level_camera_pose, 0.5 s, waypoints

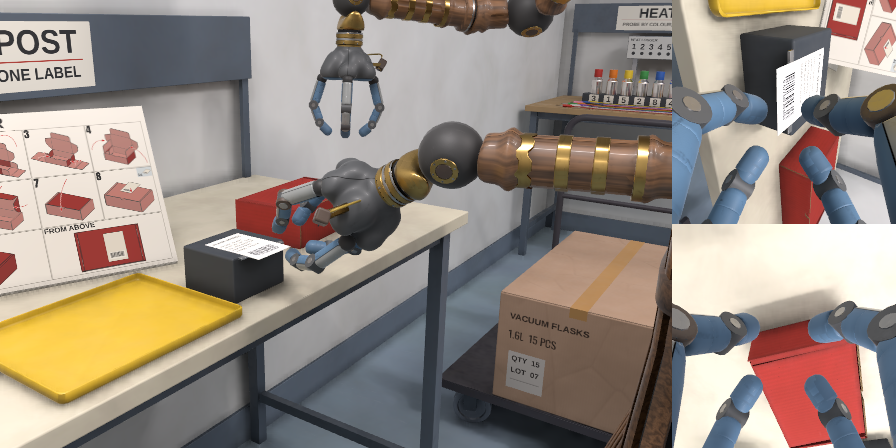R 23 229 1508, -3 100 -5, -3 -6 -100, 59, tips 0 -39 179, 39 0 178, 0 39 179, -40 0 179. L -53 303 941, -69 53 49, -71 -60 -37, 45, tips 0 32 179, 32 0 179, 0 -32 179, -32 0 179. Base. Camera 1264, 0 29 96, 100 0 0
R506557627497600495497494400059t500500500i500500500m500500500r500500500 L487576485431553549429440463045t500500500i500500500m500500500r500500500 B500500500

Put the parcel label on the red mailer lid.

R506557627497600495497494400060 L476584492426542552435436459045
